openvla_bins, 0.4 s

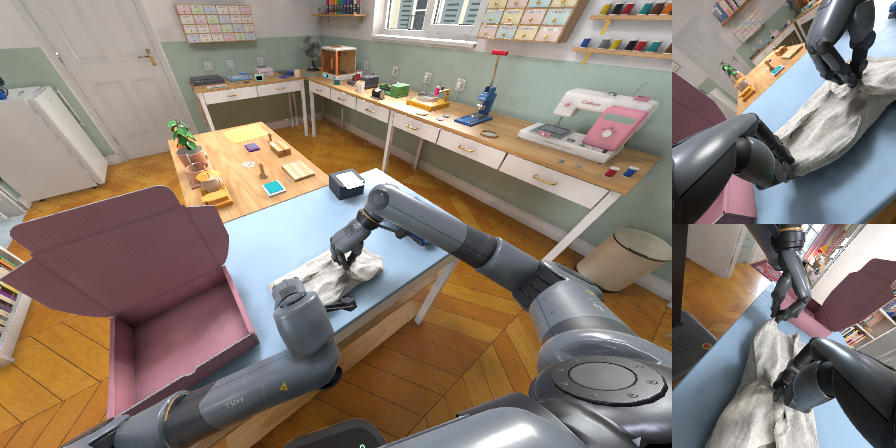R 29 113 643, -4 74 67, -92 24 -31, 0, tips 16 38 124, 24 51 125, 6 48 125, -13 48 121. L -93 205 546, -5 69 72, 46 65 -60, 0, tips 16 -38 124, 24 -51 125, 6 -52 125, -13 -47 121. Base. Head -14 43. Camera 579, 0 -73 -68

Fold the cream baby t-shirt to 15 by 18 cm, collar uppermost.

120 118 132 128 128 128 0 128 128 128 128 128 128 128 128 128 128 128 128 119 121 131 128 130 130 0 128 128 128 128 128 128 128 128 128 128 128 128 128 128 128 128 128
